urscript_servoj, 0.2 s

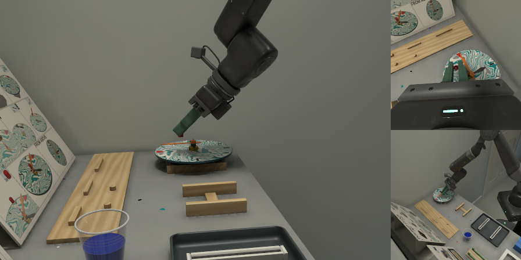R joints 26 49 86 77 28 74, 625 -178 93, 68 17 -71, 24 -97 0, 11. Torso joints 492. Camera 183 490 275, 51 -83 -23, -86 -51 -3
servoj([0.4525, 0.8634, 1.5071, 1.3444, 0.4870, 1.2900])
rq_move(230)
set_torso([0.492])

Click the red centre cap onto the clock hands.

servoj([0.4980, 0.8728, 1.4925, 1.3472, 0.4671, 1.3136])
rq_move(254)
